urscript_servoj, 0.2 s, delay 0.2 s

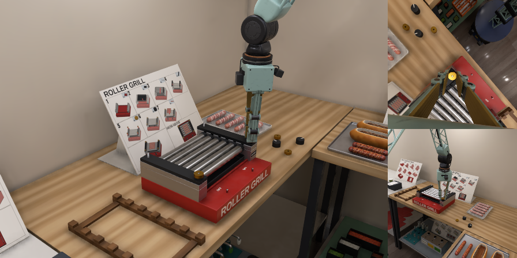R joints 0 38 114 0 28 140, 725 5 142, 0 0 -100, -64 76 0, 25. Torso joints 178. Base. Camera 195 1043 688, 54 -73 -42, -80 -60 1
servoj([-0.0078, 0.6571, 1.9902, -0.0024, 0.4956, 2.4508])
rq_move(219)
set_torso([0.178])
set_base([0.000, 0.000, 0.0000])

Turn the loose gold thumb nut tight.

servoj([-0.0070, 0.6576, 1.9895, -0.0007, 0.4963, 2.8948])
rq_move(197)
set_base([0.000, 0.000, 0.0002])
